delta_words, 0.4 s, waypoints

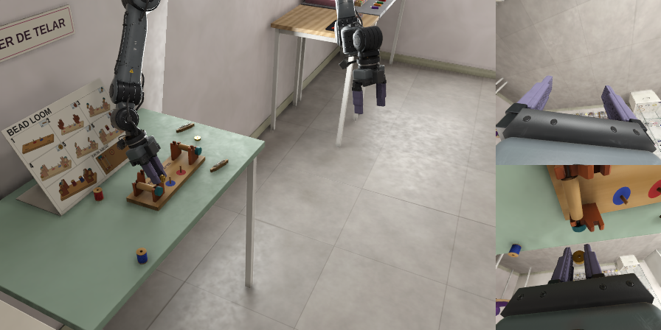R -266 831 1134, 43 89 -19, 39 0 92, 23. L 398 651 1284, 14 96 -24, 81 3 58, 94. Base. Camera 952, 1 57 82, 100 -1 0

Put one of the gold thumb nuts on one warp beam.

R right 0 tipaway 0 close 23 L right 0 tipaway 0 B411450501
